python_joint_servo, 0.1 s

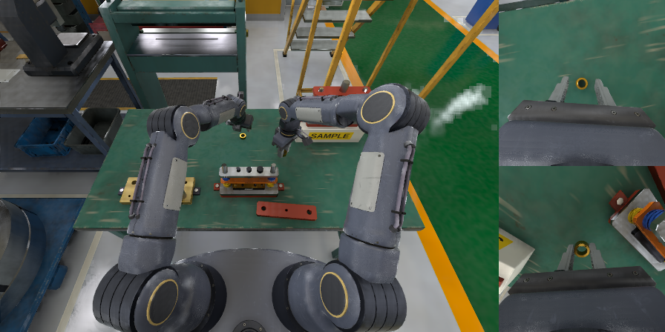R joints 0 56 11 78 -37 55 -15, 566 -138 90, 0 0 -100, -71 71 0, 29. L joints -11 75 2 50 -32 37 15, 724 32 64, 41 -10 -91, -26 -97 -1, 51. Torso joints 584. Base. Head 0 56. Camera 46 -1 766, 56 0 -83, 0 -100 0
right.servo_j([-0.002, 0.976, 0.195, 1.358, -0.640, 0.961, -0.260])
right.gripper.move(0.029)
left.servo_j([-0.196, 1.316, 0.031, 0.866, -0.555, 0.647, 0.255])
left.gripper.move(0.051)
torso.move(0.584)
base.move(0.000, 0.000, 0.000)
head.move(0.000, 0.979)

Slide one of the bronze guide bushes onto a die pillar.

right.servo_j([-0.033, 0.874, 0.214, 1.413, -0.610, 1.023, -0.245])
right.gripper.move(0.001)
